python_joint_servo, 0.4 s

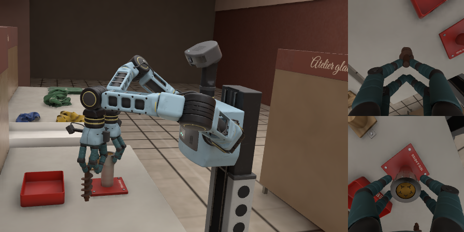R joints 132 8 -123 93 -46 69 99, 439 -1 130, 0 0 -100, -81 58 0, 56, tips 19 -36 131, 19 36 131, -19 36 131, -19 -36 131. L joints 126 40 -119 84 -63 89 -87, 524 229 176, 0 0 -100, -56 -83 0, 8, tips 19 12 131, 19 -12 131, -19 -4 130, -19 7 130. Torso joints 632. Base. Camera 653 1243 580, -34 -91 -22, -94 33 8
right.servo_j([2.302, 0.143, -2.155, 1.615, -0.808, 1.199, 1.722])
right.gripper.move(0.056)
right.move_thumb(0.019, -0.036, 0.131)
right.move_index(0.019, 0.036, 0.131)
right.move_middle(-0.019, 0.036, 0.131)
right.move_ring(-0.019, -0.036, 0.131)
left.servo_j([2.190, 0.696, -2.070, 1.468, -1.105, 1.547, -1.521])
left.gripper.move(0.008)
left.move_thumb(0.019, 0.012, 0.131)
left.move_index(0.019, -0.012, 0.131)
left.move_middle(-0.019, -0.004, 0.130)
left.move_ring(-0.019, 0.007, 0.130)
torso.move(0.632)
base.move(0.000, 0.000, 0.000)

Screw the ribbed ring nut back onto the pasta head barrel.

right.servo_j([2.165, 0.215, -1.999, 1.611, -0.982, 1.311, 0.815])
right.move_thumb(0.019, -0.037, 0.130)
right.move_ring(-0.019, -0.035, 0.131)
left.servo_j([2.192, 0.697, -2.070, 1.469, -1.105, 1.548, -1.521])
left.gripper.move(0.000)
left.move_thumb(0.019, 0.000, 0.125)
left.move_index(0.022, 0.008, 0.121)
left.move_middle(-0.019, 0.014, 0.121)
left.move_ring(-0.019, -0.011, 0.121)
